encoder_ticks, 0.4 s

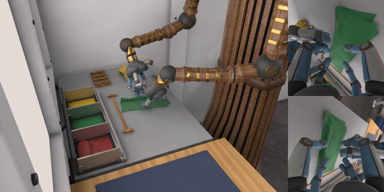R joints -62 -23 62 94 61 -89 -54, 429 -235 64, -6 65 -75, 65 60 47, 75, tips 0 -47 178, 47 0 178, 0 47 178, -48 0 178. L joints -73 -4 36 91 36 -62 -12, 451 -185 61, 6 -65 -76, -76 47 -46, 75, tips 0 48 178, 47 0 178, 0 -47 178, -47 0 178. Torso joints 605. Base. Camera 992 818 794, -39 -74 -54, -88 48 -2
1348,1787,2756,3120,2741,1035,1430,75,0,-47,178,47,0,178,0,47,178,-48,0,178,1214,2001,2458,3083,2453,1347,1916,75,0,48,178,47,0,178,0,-47,178,-47,0,178,605,0,0,2048

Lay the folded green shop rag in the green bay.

1374,1800,2728,3084,2733,1083,1432,71,0,-44,179,43,0,179,0,45,179,-45,0,179,1235,2035,2481,3014,2479,1326,1805,70,0,44,179,44,0,178,0,-43,179,-44,0,178,606,0,0,2048
